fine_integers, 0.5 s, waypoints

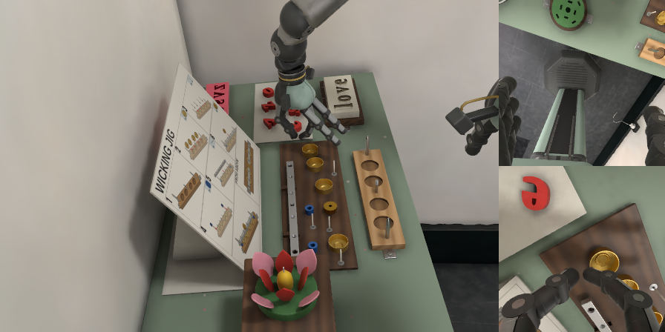R 453 -621 59, -2 2 -100, -79 61 3, 3, tips 0 -12 145, 23 102 129, 0 9 147, -23 102 129. L 330 -67 335, 0 0 -100, 0 -100 0, 126, tips 0 76 145, 23 -74 147, 0 -74 147, -23 -74 147. Base. Camera 698 357 800, -9 -77 -63, -97 22 -12
45253,-62073,5886,13752,-28163,-454,299,0,-1197,14507,2303,10237,12945,0,872,14668,-2303,10238,12944,33008,-6692,33508,-31391,-8,38,12610,0,7574,14486,2303,-7407,14654,0,-7407,14654,-2303,-7407,14654,0,0,0

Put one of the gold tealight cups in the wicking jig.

44253,-60975,6947,15568,-27210,-367,2463,0,-2373,14510,2303,10190,12879,0,2181,14660,-2303,10191,12878,32980,-6683,33516,-31404,-10,23,12610,0,7575,14486,2303,-7407,14654,0,-7407,14654,-2303,-7407,14654,14,41,-2
